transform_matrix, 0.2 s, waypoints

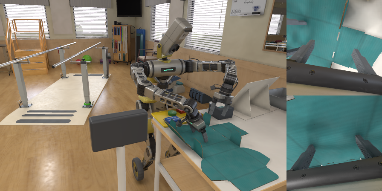R 578 -32 818, -1 41 -91, -100 -4 0, 98. L 533 115 907, 1 -25 -97, -3 97 -25, 91. Base. Camera 1340 -657 1399, -88 33 -35, 35 94 1
right matrix: 0.037 -0.999 -0.015 0.578 -0.910 -0.039 0.412 -0.032 -0.412 -0.002 -0.911 0.818; gripper: 0.098
left matrix: -1.000 -0.030 0.005 0.533 -0.030 0.968 -0.249 0.115 0.002 -0.249 -0.968 0.907; gripper: 0.091
base: 0.000 0.000 0.000

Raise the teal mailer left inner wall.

right matrix: 0.033 -0.999 -0.013 0.577 -0.911 -0.035 0.410 -0.030 -0.410 -0.002 -0.912 0.807
left matrix: -1.000 -0.029 0.007 0.555 -0.030 0.990 -0.140 0.161 -0.003 -0.141 -0.990 0.888; gripper: 0.099
